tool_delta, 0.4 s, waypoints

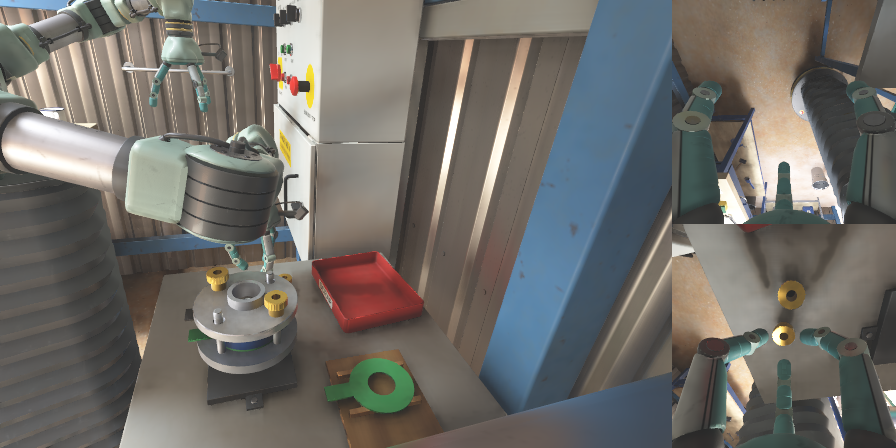R -141 404 632, 0 100 0, -41 0 -91, 42, tips 0 -29 147, 25 15 146, -25 14 147. L -372 133 954, 0 100 0, 71 0 -71, 142, tips 0 82 147, 71 -41 147, -71 -41 147. Base. Camera 462, 2 43 90, 100 -5 0

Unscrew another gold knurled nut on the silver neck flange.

R523526431500500569499i500500500m500500500 L500500500 B500500500
